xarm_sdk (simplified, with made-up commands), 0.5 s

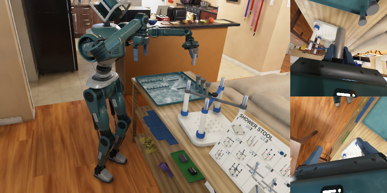R 377 -178 478, 0 0 -100, 0 100 0, 110. L 566 401 346, 49 -49 -72, 70 71 -1, 31. Base. Camera 945 -1335 909, -36 80 -48, 90 43 4
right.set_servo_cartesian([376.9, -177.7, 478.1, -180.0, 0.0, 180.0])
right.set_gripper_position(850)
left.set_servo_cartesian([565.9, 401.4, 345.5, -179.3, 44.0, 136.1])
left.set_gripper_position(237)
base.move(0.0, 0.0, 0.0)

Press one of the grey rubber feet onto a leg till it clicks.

right.set_servo_cartesian([376.8, -177.8, 478.2, -180.0, 0.0, 180.0])
left.set_servo_cartesian([581.2, 270.2, 360.5, -179.1, 44.1, 124.4])
left.set_gripper_position(2)
